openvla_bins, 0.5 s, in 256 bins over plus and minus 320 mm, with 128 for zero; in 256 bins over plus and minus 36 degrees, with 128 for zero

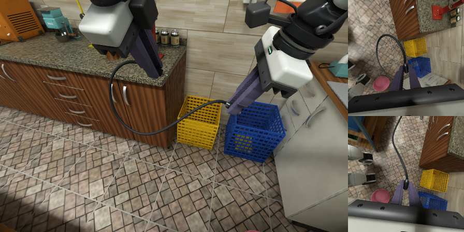R 151 -25 382, -23 52 82, 19 -81 56, 17. L -45 -109 344, 19 30 93, 31 -92 24, 17. Base. Head -5 44. Camera 525, 0 -72 -70

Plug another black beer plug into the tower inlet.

128 128 128 128 128 128 0 128 128 128 128 128 128 0 193 136 178 128 128
